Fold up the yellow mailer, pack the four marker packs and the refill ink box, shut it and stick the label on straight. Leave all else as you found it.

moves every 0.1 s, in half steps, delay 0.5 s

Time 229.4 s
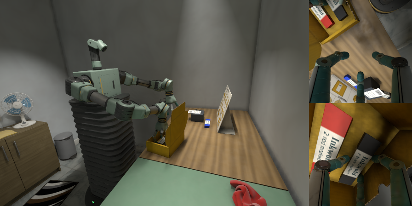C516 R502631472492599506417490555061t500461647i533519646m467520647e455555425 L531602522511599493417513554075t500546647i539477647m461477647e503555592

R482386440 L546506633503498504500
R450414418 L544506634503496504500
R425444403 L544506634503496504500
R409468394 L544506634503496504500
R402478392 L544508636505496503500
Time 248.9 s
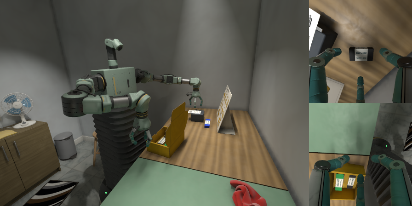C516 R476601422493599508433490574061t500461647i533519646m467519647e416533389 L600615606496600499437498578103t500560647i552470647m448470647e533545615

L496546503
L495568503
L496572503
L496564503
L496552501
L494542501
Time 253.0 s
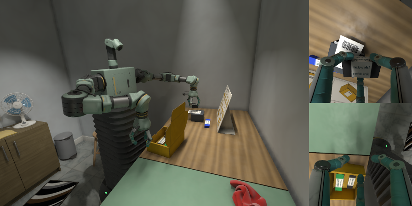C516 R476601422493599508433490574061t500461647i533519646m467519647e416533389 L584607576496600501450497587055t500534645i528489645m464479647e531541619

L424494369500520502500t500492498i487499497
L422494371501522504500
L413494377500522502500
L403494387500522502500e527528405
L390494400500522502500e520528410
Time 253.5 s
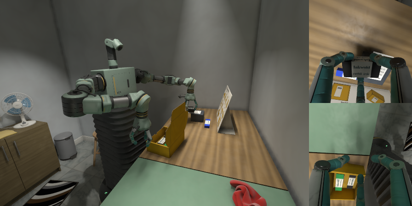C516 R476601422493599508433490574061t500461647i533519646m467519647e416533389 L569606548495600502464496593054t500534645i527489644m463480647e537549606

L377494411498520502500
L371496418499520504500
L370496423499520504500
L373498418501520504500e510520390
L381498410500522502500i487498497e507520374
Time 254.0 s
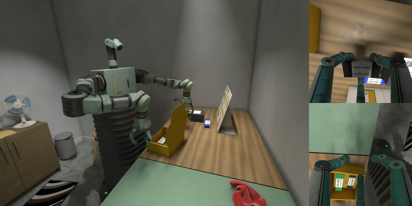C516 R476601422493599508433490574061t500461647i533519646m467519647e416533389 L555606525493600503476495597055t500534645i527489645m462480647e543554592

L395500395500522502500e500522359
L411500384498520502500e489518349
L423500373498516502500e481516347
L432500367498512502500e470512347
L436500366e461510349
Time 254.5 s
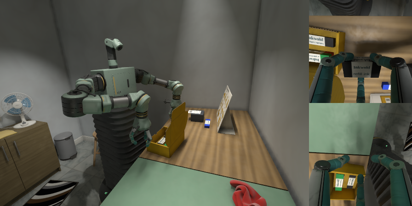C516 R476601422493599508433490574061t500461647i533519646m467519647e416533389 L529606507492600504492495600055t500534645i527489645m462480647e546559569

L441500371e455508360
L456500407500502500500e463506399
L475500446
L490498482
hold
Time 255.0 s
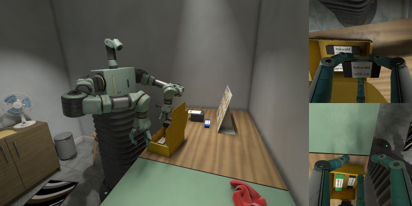C516 R476601421493599508433490574061t500461647i533519646m467519647e416533389 L513607483491599506503495600055t500534645i527488645m462480647e543561540

hold
L498496502498500500500
L498500502
L493522507
L488548513500502500500
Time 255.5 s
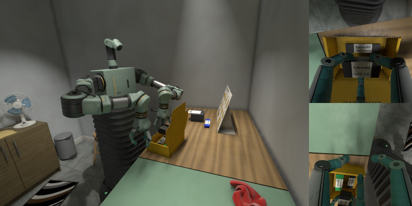C516 R476601421493599508433490574061t500461647i533519646m467519647e416533388 L506607468491599506505494600055t500534645i527488645m462480647e539562528

L483570518
L482578520e466572521
L485570515
L488556511
L493544507
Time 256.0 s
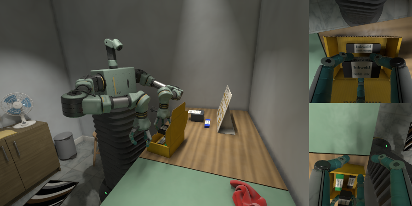C516 R476601421493599508433490574061t500461647i533519646m467519647e416533389 L506608468491599506505495600055t500534645i527488645m462480647e538563528

L495538505t500495499i492501498m517510496
L497526505t500498499i497500499m506504499
Lt500501500i501499500m499500500
Lt500502500i502498500m498499500
Lt500503500i503498500m498499500
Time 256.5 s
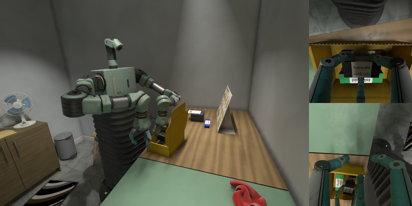C516 R476601421493599508433490574061t500461647i533519646m467519647e416533389 L503622471491599506506495600055t500534645i527488645m462480647e532576532

Lt500504500i503497500m497499500
Lt500507501i509492501m497497500
Lm497497499
Lt500504501i506494501m498497499
Lm498497499
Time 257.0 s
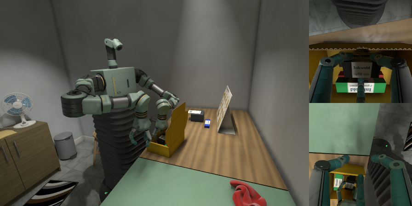C516 R476601421493599508433490574061t500461647i533519646m467519647e416533389 L503627471491599506506495600058t500535645i528488645m460478647e531578533

hold
Lt500501500i501499501
Lm500499500
Lm501501500
hold
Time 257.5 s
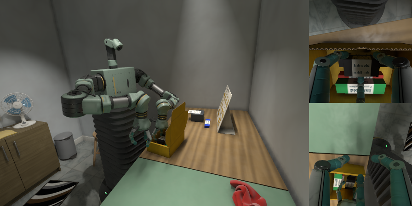C516 R476601421493599508433490574061t500461647i533519646m467519647e416533389 L503627471491599506506495600074t500543646i537479646m457475646e531578533

hold
Lm502502500
Lm504503500
L501498504m505503500
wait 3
L498484502
L498468502
L498456502
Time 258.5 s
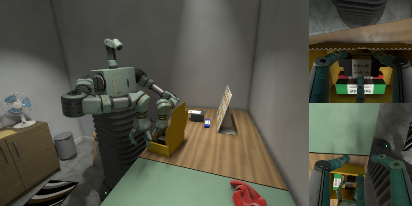C516 R476601421493599508433490574061t500461647i533519646m467519647e416533389 L503627471491599506506495600074t500544646i539479647m460477646e531578533

L502446502500502498500t500504500i503497500m497498500e520464488
L516420499498508498500t500509500i507495500m493496500e529444484
L531398502498518498500e541426490
L548404535496524499500e551428528
L557430576498526498500e549450571
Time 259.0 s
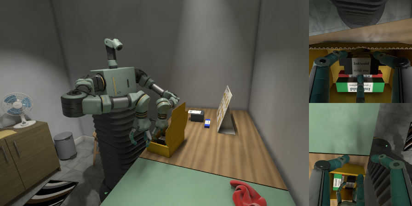C516 R476601421493599508433490574061t500461647i533519646m467519647e416533389 L503624471491599506506495600072t500544646i539479647m461478646e533576533

L561460616498526498500e544476615
L563480636497526496500e533494638
L566492642495528497500e521502651
L575496636497528496500e512502655
L589498623498528498500e500502647
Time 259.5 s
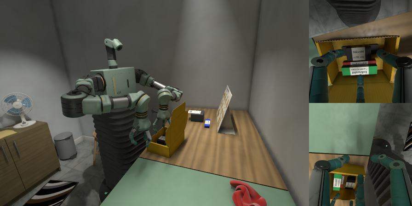C516 R476601421493599508433490574061t500461647i533519646m467519647e416533389 L508609473492600505514496599088t500552646i545474647m455474646e538566532

L604498609498526498500e491502635
L618498596497526496500e485502617
L628498586497526496500e481504598
L635498578497528495500e481504577
L637498572499528496500e482506559
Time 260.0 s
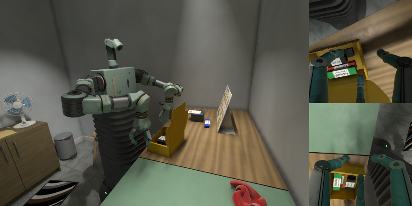C516 R476601422493599508433490574061t500461647i533519646m467519647e416533389 L521606498495600503532499595089t500553646i545474647m455474646e545563558

L640498565499528494500e485510536
L642500556499528494500e488514513
L646500545497528495500e494520489
L648502537497528495500
L649502530497528495500e510508451
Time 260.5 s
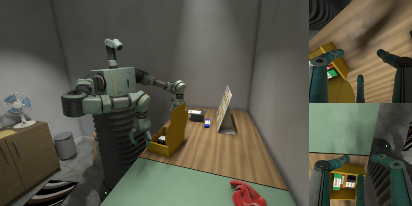C516 R476601422493599508433490574061t500461647i533519646m467519647e416533389 L548606517497600501550500587089t500553646i545474647m455474646e541564584

L649502529499528494500
L650500526499528494500
L644504525499528494500
L623530522499528494500
L593554516499526494500
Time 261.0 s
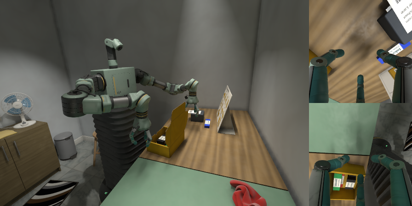C516 R476601422493599508433490574061t500461647i533519646m467519647e416533389 L577607526499600500565501576089t500553646i545474647m455474646e540566584

L557554509501520494500
hold
hold
hold
hold
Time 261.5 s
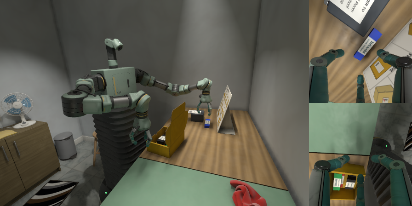C516 R476601422493599508433490574061t500461647i533519646m467519647e416533389 L602609531501600498577500564089t500553646i545474647m455474646e543565571

hold
hold
hold
L496496499
L493494497
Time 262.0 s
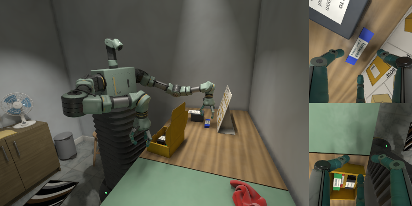C516 R476601422493599508433490574061t500461647i533519646m467519647e416533389 L608615532503600499581498559089t500553646i545474647m455474646e544565565

hold
hold
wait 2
L496520503
L497546505
L497568507
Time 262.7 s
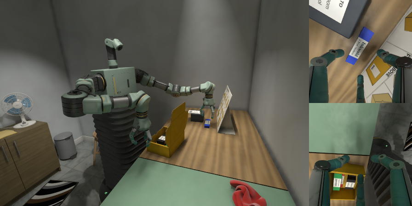C516 R476601422493599508433490574061t500461647i533519646m467519647e416533389 L608615532503600499581498559089t500553646i545474647m455474646e544565565

L499572506
L499562504
L498550502
L496542503
L496536503
L494524501
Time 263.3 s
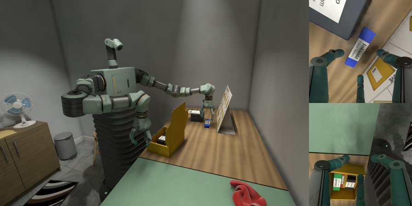C516 R476601422493599508433490574061t500461647i533519646m467519647e416533389 L608622532503600499581498559089t500553646i545474647m455474646e542568564

L496512501
hold
L496498501t500495500i497502500m504502500
Lt500488500i490506500m511506500
Lt500488500
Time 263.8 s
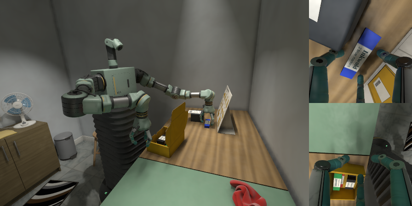C516 R476601422493599508433490574061t500461647i533519646m467519647e416533389 L608632533503600499581498559089t500553646i545474647m455474646e542569562

Lt500488500i490506500m510506500
Lt500488500i489506500m510506500
Lt500488500i489506500m510506500
Lt500499500i497501499m502501500
Lt500496498i492504497m506503498
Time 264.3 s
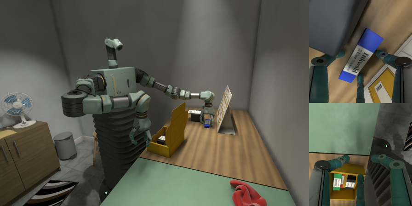C516 R476601422493599508433490574061t500461647i533519646m467519647e416533389 L608634533503600499581498559075t500545647i540477647m461477646e541570562

Lt500491496i486509494m511506495
Lt500487495i483511493m515507494
Lt500489497i483511494m513505496
Lt500491498i481513493m512501498
L496492501i483512494m510497499
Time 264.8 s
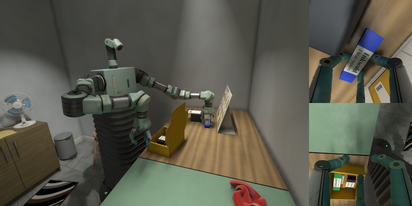C516 R476601422493599508433490574061t500461647i533519646m467519647e416533389 L608634533503600499581498559052t500533647i531482647m471484647e541570562

L496476501m509495499
L496452501i482513493m509495498
L496414501i482514493m509495498
L492384500
L473368497
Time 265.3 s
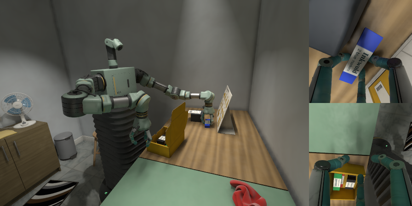C516 R476601422493599508433490574061t500461647i533519646m467519647e416533389 L608634533503600499581498559041t500526645i530482646m478492644e541570562

L447374491498502498500m509495498
L411406486498504498500
L381440480498506498500i480511493m509504497
L360470476500506498500
L350486474500508498500
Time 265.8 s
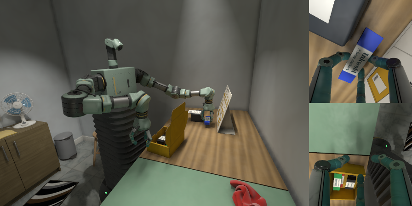C516 R476601422493599508433490574061t500461647i533519646m467519647e416533389 L608624533503600499581498559041t500526645i531482647m479489644e542568565

L345494473m509501497
L343496471498508500500
L347496462498506500500t500493497i482513493m510499496
L353496449498506500500e498502502
L363498430498506500500e505510466
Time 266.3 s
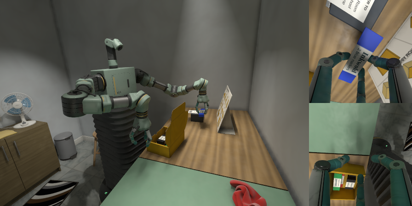C516 R476601422493599508433490574061t500461647i533519646m467519647e416533389 L590606529506600497582496557040t500526645i531482647m478492644e539569581

L377500409498506500500
L392500394498506498500
L402500383498506498500m509498498
L407498378497506496500e513512377
L409498378497506496500e510504371
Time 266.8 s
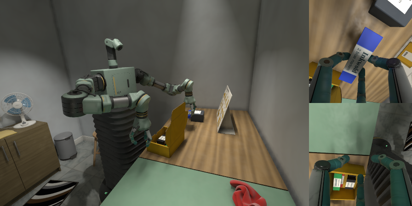C516 R476601422493599508433490574061t500461647i533519646m467519647e416533389 L562606521508600496585495553040t500526645i531482647m479492643e538568587

L411498377497506496500e507496366
L411498377497506496500e498494364
L413498377498506498500e488496362
L411498377498506498500i482514493m510498497e475502360
L413498377e465502360
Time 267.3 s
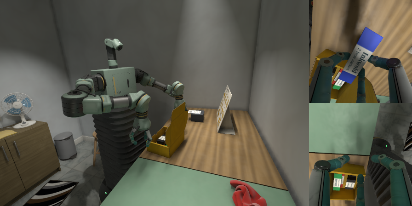C516 R476601422493599508433490574061t500461647i533519646m467519647e416533389 L542606500510599495587494550040t500525645i531482647m479491644e541570567

L417498384e456504368
L438498415e464502403
hold
hold
hold
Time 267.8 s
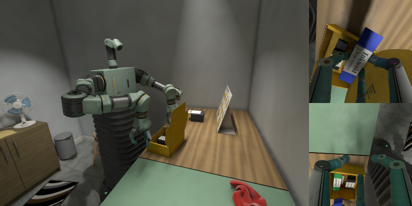C516 R476601421493599508433490574061t500461647i533519646m467519647e416533389 L525607475511599493588493546040t500525645i531482647m479491644e539569540

hold
hold
hold
hold
hold
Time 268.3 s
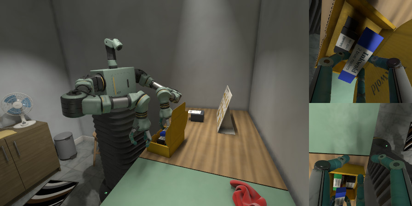C516 R476601421493599508433490574061t500461647i533519646m467519647e416533389 L516607462511599493589493546040t500526645i532483647m479491644e535568528

L501498504
hold
hold
hold
hold
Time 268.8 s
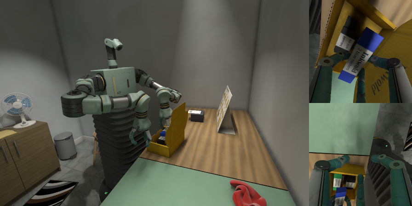C516 R476601421493599508433490574061t500461647i533519646m467519647e416533389 L516607462511599493589493546040t500526645i532483647m479491644e535569528

L517528492
L529556484500498500500
L529570484
L520560490
L509546496
L504538499t500495498i485510494m506500498e470540504
